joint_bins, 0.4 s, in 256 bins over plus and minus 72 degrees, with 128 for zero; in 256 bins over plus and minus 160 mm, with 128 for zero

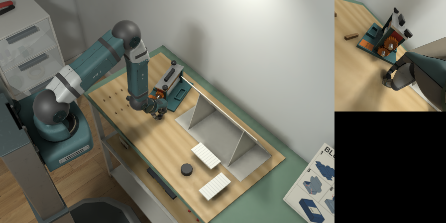R joints -6 63 120 -40 0, 503 62 33, 0 0 -100, 99 11 0, 7, tips 15 31 124, 16 60 125, 6 45 62. Torso joints 855. Base. Camera -62 -895 1467, 33 52 -78, 83 -56 -2

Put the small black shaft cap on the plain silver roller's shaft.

128 130 126 127 128 0 128 128 128 128 128 128 128 128 128 128 128 128 128
